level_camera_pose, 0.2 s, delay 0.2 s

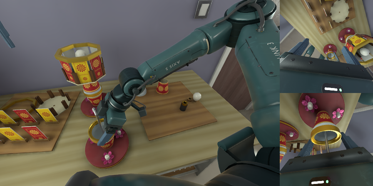R -132 360 223, -53 83 -16, 28 0 -96, 88. L -391 110 284, 0 100 0, 59 0 81, 110. Base. Head -24 41. Camera 483, 0 66 75, 100 0 0
R467590306447583484528500404088 L402528321500600500559500581110 B500500500 E500500

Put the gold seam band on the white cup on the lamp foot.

R467591306448584484528499404110
